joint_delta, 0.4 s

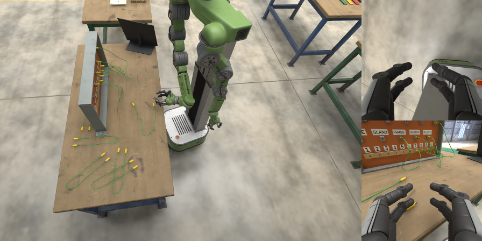R joints -81 -3 43 29 62 148 -26, 315 31 912, 70 -65 -31, -68 -73 0, 34, tips 18 -25 147, 18 25 146, -18 25 147, -18 -25 147. L joints -17 -43 24 20 0 -21 -153, -148 275 571, -27 11 -96, 96 1 -27, 40, tips 18 28 147, 18 -28 147, -18 -28 147, -18 28 147. Torso joints 824. Base. Camera 584 866 2112, -26 -43 -87, -92 39 8

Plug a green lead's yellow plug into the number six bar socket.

R504510489499506492504500t500500500i500500500m500500500r500499500 L492501502497515497494501t500500500i500500500m500500500r500500500 B518520468
